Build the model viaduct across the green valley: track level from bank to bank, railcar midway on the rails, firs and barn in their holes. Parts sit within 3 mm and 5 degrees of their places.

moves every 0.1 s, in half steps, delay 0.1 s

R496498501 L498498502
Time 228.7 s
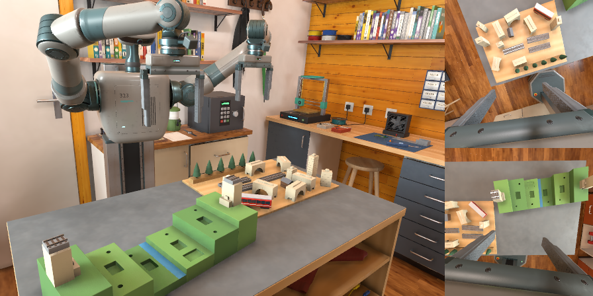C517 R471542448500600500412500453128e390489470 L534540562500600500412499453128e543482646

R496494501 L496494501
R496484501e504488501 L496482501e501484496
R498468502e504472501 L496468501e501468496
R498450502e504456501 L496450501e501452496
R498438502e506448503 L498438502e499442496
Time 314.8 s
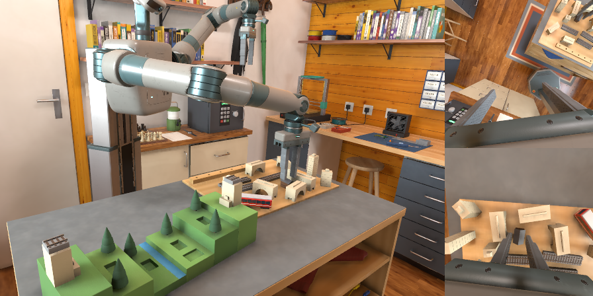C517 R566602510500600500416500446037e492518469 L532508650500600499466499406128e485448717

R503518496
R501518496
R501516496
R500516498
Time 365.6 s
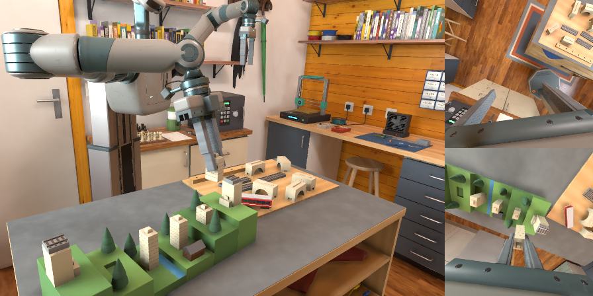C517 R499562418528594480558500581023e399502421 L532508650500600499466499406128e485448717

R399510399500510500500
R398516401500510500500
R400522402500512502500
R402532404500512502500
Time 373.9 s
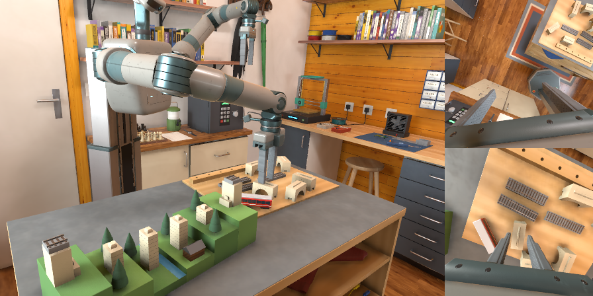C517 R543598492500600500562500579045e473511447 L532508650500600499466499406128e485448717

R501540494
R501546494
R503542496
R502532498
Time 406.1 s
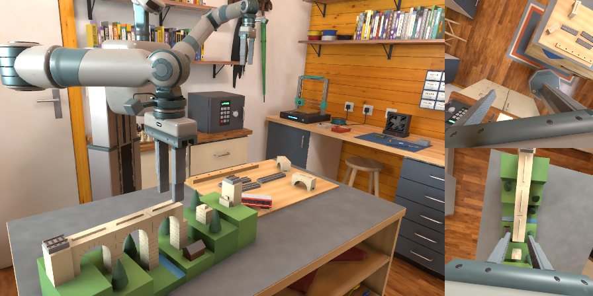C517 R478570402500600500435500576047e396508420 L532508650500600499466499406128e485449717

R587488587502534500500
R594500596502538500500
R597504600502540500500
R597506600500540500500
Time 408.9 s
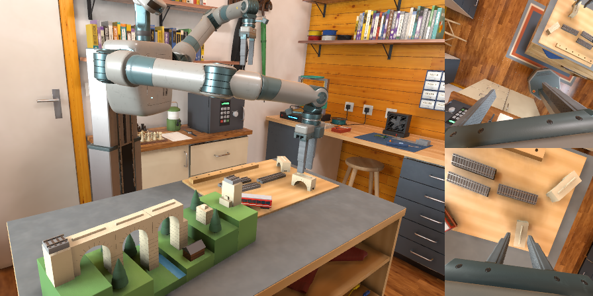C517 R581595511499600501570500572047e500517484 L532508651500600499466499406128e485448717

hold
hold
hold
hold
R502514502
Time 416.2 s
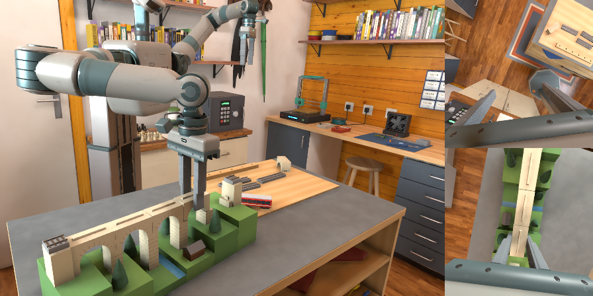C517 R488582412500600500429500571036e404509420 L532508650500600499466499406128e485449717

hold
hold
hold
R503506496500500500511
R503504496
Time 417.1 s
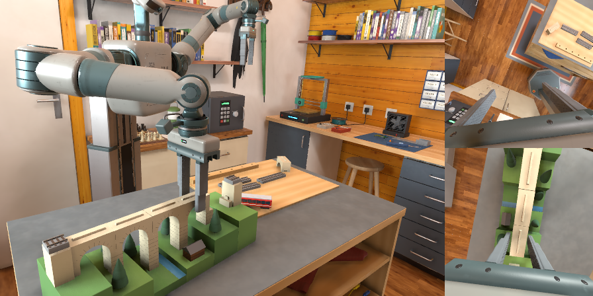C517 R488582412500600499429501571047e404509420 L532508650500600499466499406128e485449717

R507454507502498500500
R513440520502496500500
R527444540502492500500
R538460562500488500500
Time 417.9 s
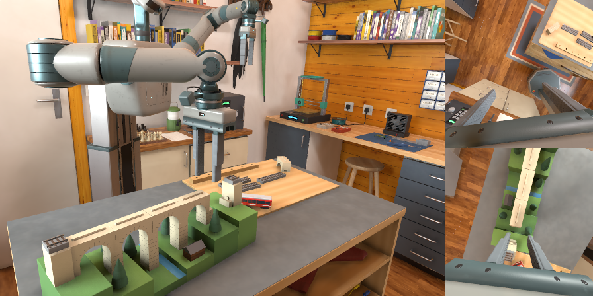C517 R497570428501600499422501563047e411506421 L532508650500600499466499406128e485449717

R570504621502478500500
R570508621502478500500
R570506621500478500500
R570508621500478500500
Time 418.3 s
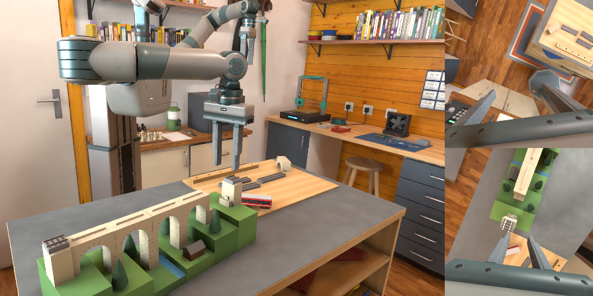C517 R509570449500600500415500553047e426504423 L532508650500600499466499406128e485449717

R572510621502478500500
R572510621502478500500e609490543
R570512621502478500500e614490552
R570512621502478500500e613492558
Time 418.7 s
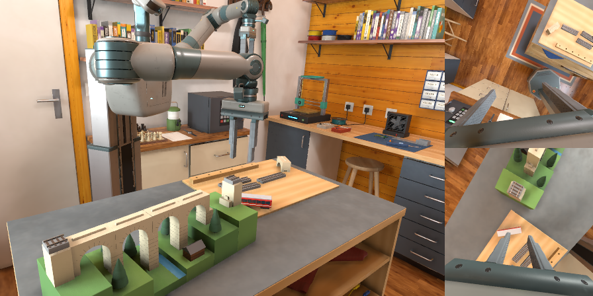C517 R521571470500600500409500542047e443503429 L532508650500600499466499406128e485449717

R570514621502480500500e610494563
R570516621502480498500
R570518621500478498500
R570518621500478498500
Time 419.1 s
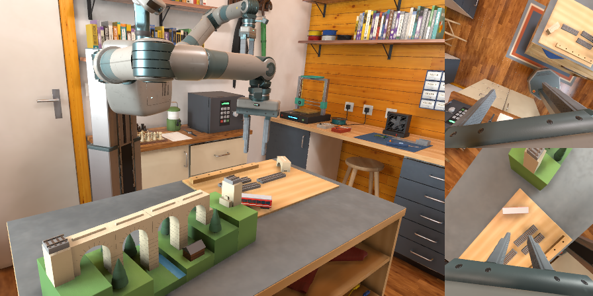C517 R533573490500600500405500530047e461503438 L532508650500600499466499406128e485449717

R570520621500478500500
R570522621502478500500
R570524621502478498500
R571526619502478498500
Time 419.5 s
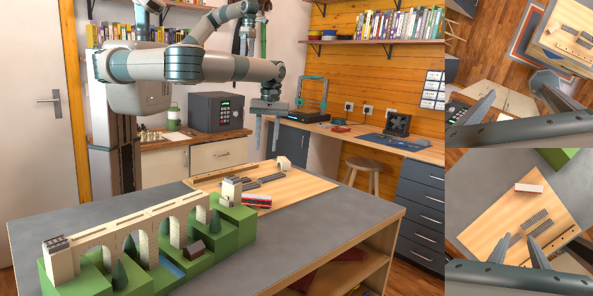C517 R545576511499600500402499517047e479505452 L532508650500600499466499406128e485449717

R571530619500480498500
R571532619500480498500
R569536618500480498500
R569542616500480498500e569518632
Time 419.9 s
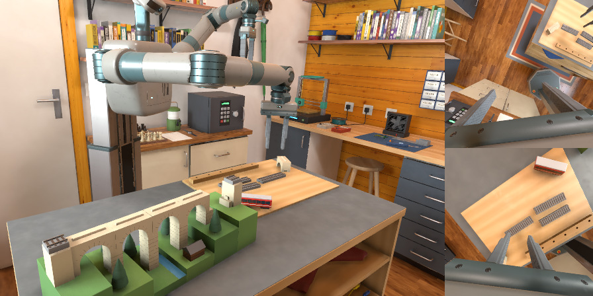C517 R556581532499600500400499505047e493508470 L532508650500600499466500406128e485448717

R567550612500480498500
R564556606500480498500
R553562588500484498500
R541564568500486498500
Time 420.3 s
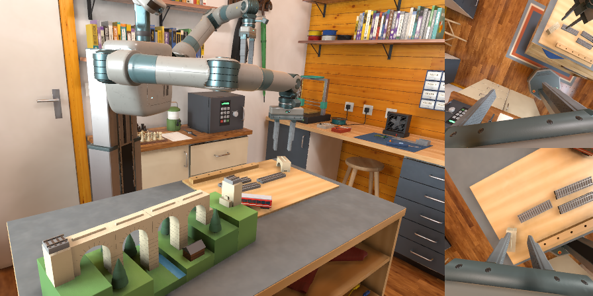C517 R567589551499600500400499494047e503512491 L532508651500600499466499406128e485449717

R527556540
R515544520
R508526503
R502516498
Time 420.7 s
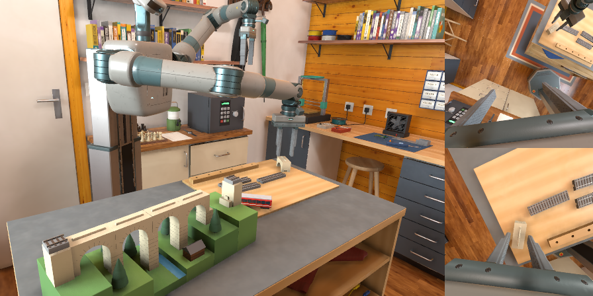C517 R572597558499600500401499489047e506518503 L532508650500600499466499406128e485448717

hold
hold
hold
R500512498
R500524498500498498500
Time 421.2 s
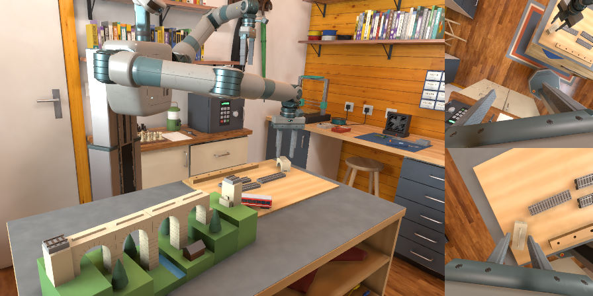C517 R572598558500600500401500489047e506519503 L532508650500600499466499406128e485448717

R500536498
R500542498
R500540498
R500532498
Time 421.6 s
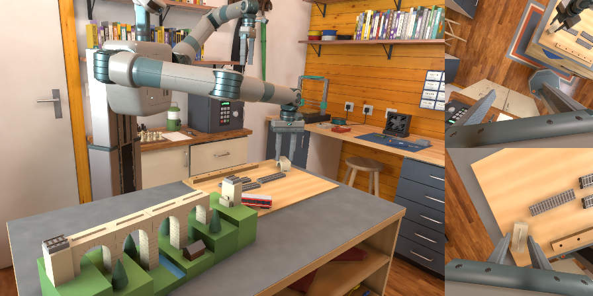C517 R572602559501600500401501488047e506522503 L532508650500600499466499406128e485448717

R500520498
hold
hold
hold
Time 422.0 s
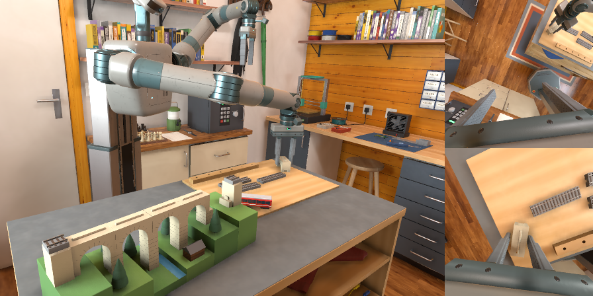C517 R571607559501600500401501488047e506524504 L532508650500600499466499406128e485448717

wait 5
R500502498500500500460
R500502498500500500460
R500502498500500500460
R500502498502500502490
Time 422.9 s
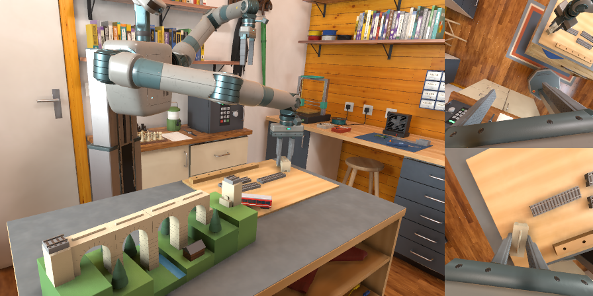C517 R571607559501600500401501488035e506524504 L532508650500600499466499406128e485448717

R501492496502500502490
R501478496500500500490
R496454487500502500500
R488426472500506500500
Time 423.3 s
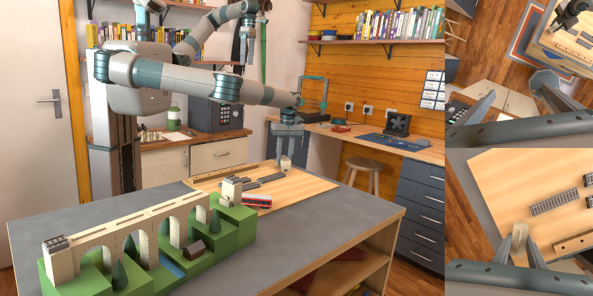C517 R571605559500600500401500488036e506523503 L532508650500600499466499406128e485448717

R476408450500510500500
R465402429500514500500
R454408409502516502500
R448418394502520502500
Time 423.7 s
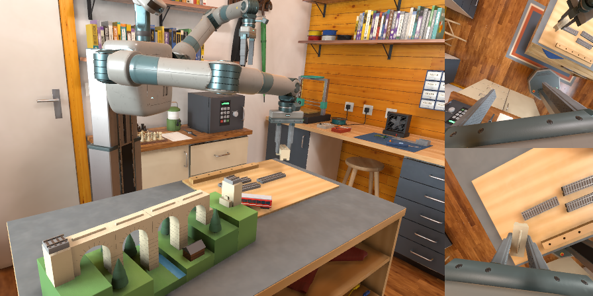C517 R567590551502600500400502494036e504515494 L532508650500600499466499406128e485448717

R443430385502522502500
R440440381500524502500
R438446378499524504500
R436452376499524504500
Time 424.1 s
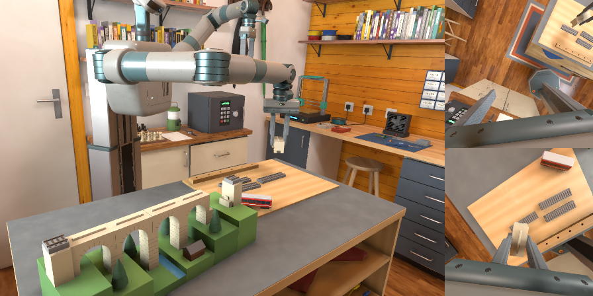C517 R557577532502600500400502507036e495507474 L532508650500600499466499406128e485449717

R436458374499524504500
R437464370500524502500
R437468370500524502500e419472414
R435472370502524502500e414476418
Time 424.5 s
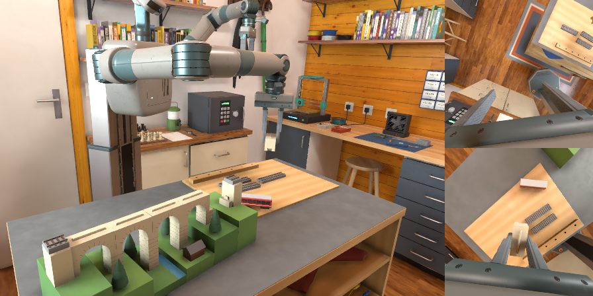C517 R547570511501600500402501520036e483502457 L532508650500600499466499406128e485449717

R435476370502526502500e412478423
R435478370500526502500
R435482370500526502500
R435484370500524502500
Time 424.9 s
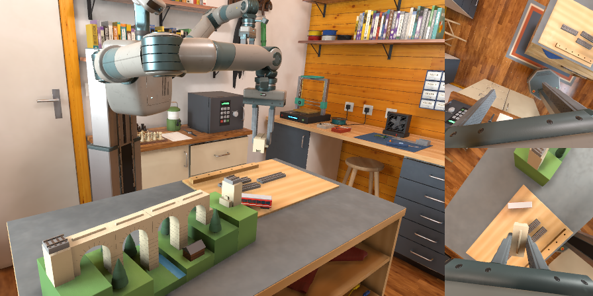C517 R535565490501600500406500535036e466499442 L532508650500600499466499406128e485449717

R435488370500524502500
R435490368500524502500
R435492368500526500500
R435494368500526500500e404494461
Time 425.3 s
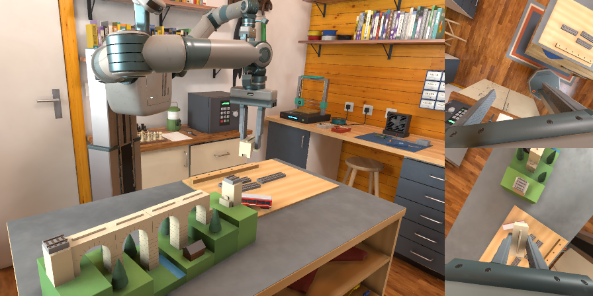C517 R524563468500600501412500548036e449500432 L532508650500600499466499406128e485449717

R433496368500526500500
R433500368500526502500
R435502370500524502500
R438502375500524502500
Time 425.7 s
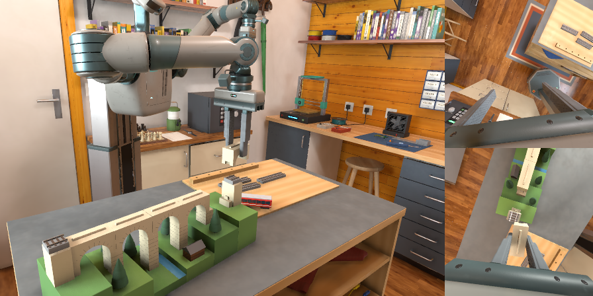C517 R512562446500600501421500561036e432500425 L532508650500600499466499406128e485449717

R447506388498522500500
R454514405498518500500
R467522431498512500500
R481528459500508502500
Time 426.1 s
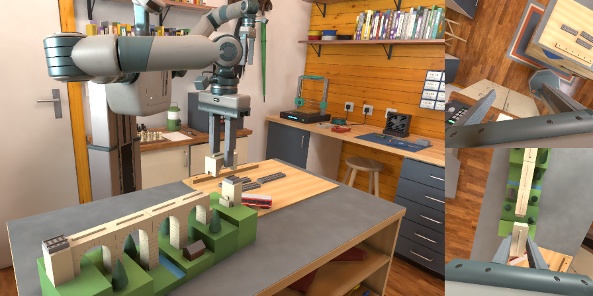C517 R503562429500600501428500570036e420502422 L532508650500600499466499406128e485449717

R493526479
hold
R501510496500500500500
hold
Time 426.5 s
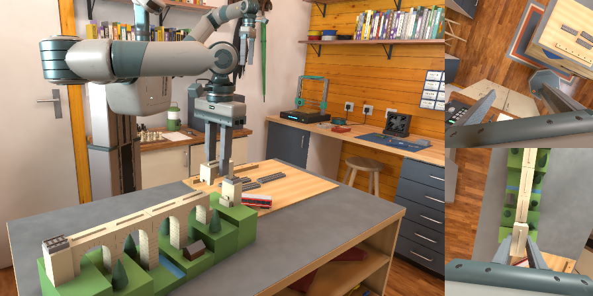C517 R502566425500600500430499572036e418504422 L532508650500600499466499406128e485449717

hold
R503502496
hold
hold
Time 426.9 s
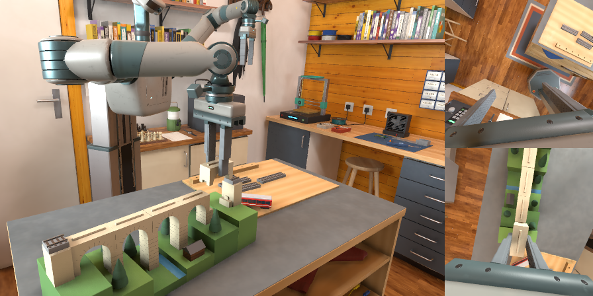C517 R501566425500600500430500571036e417504421 L532508650500600499466499406128e485449717

hold
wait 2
R500508498
R502512498
R502516498
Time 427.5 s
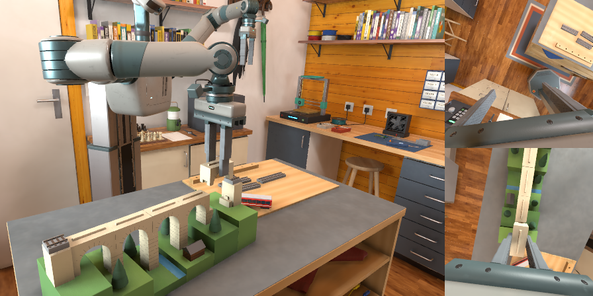C517 R501566425500600500430500571036e417504422 L532508650500600499466499406128e485449717

R502516498
R502516498500498498500
R502516498e498496500
R502516498e496496499
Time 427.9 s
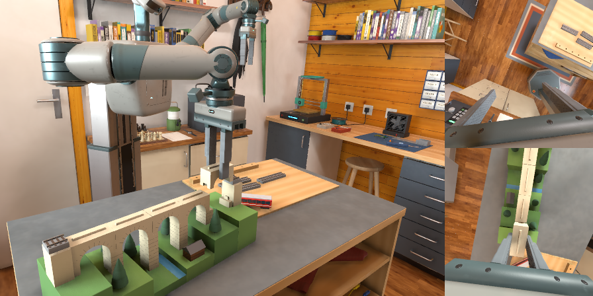C517 R502569426500600500430500571036e417505421 L532508650500600499466499406128e485449717

R504514501500500500500e504496501
R504514501e504498501
R504514499e504498501
R503516496
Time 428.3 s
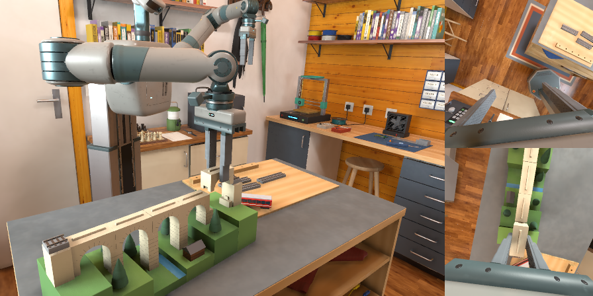C517 R502571426500600500429500571036e417505421 L532508650500600499466499406128e485449717

R503516496
R502516498
R502516498
R502516498
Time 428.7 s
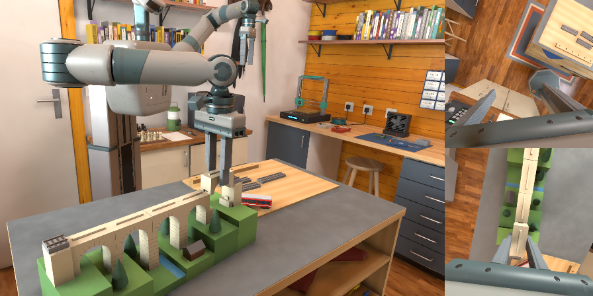C517 R502573426500600500429500571036e418506421 L532508650500600499466499406128e485449717

R503518496
R503518496
R503518496
R500516498
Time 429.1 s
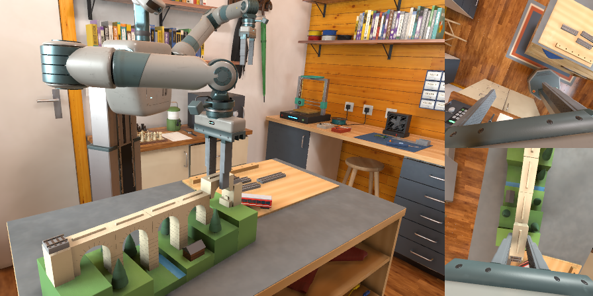C517 R502575426500600500429500571036e418506421 L532508650500600499466499406128e485449717

R500516498
R500516498
R503518496
R503518496
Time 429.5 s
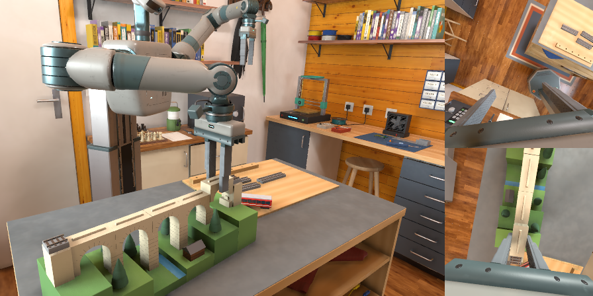C517 R502577426500600500429500571036e417507421 L532508650500600499466499406128e485449717

R503516496
R503516496
R500516498
R500516498
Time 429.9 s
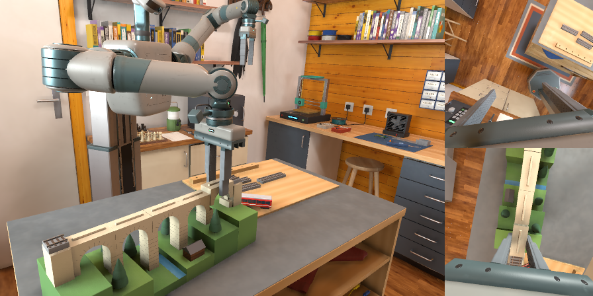C517 R502580426501600500429500571036e418508421 L532508650500600499466499406128e485449717

R500516498
R503516496
R503516496
R503512496
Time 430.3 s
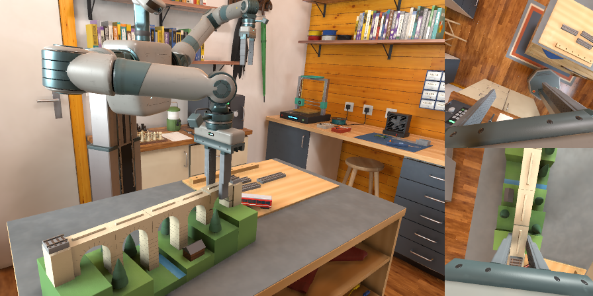C517 R502582426501600500429500571036e418509421 L532508650500600499466499406128e485449717

hold
R500508498
hold
hold
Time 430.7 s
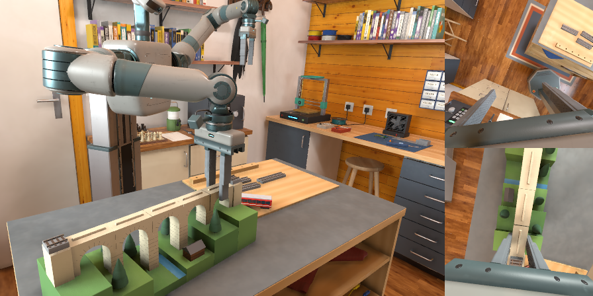C517 R502583426501600500429501571036e418509421 L532508651500600499466499406128e485449717

R501506496502500500511
R501504496
hold
R502498498
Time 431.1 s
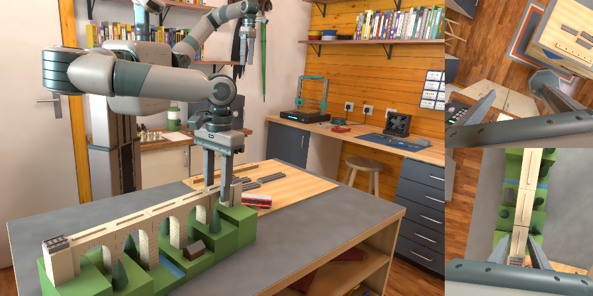C517 R502583426501600500429500571047e418509421 L532508650500600499466499406128e485449717

R502488498
R502474500
R505450507
R508432515500502500500
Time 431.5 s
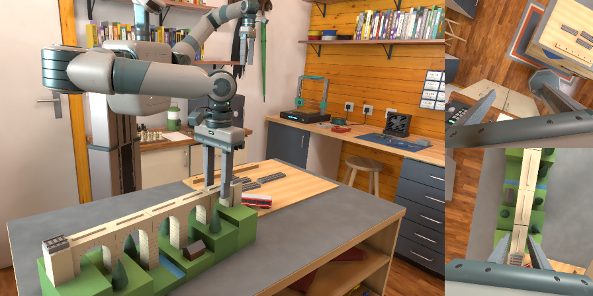C517 R502580426501600500429500571047e417509421 L532508650500600499466499406128e485449717

R514430534500504500500
R517444553e522470505
R524470576500506502500e533476507
R529488595500508502500e547480510
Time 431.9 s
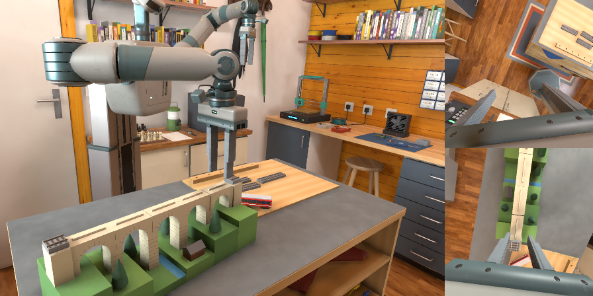C517 R504569433501600500431501572047e419505422 L532508650500600499466499406128e485449717

R535506612502510502500e561484514
R538514620502510500500e568492517
R540520624502510500500e574494520
R539528626502510500500
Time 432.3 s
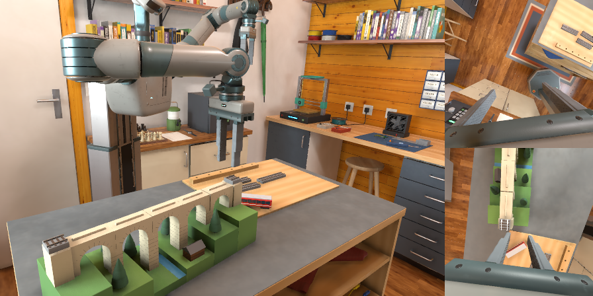C517 R510569451500600500435501576047e428503424 L532508650500600499466499406128e485449717

R540536624502510500500
R538544624502510500500
R536552620502510500500
R537562616502510500500
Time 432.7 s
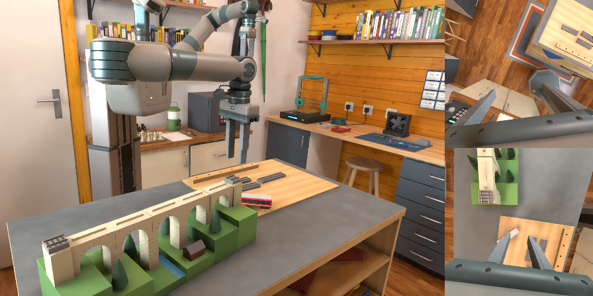C517 R515573470500600500439500579047e441504428 L532508650500600499466499406128e485449717

R536572610502510500500e591522545
R532582603500508500500
R528594591500506500500
R524602576502506498500
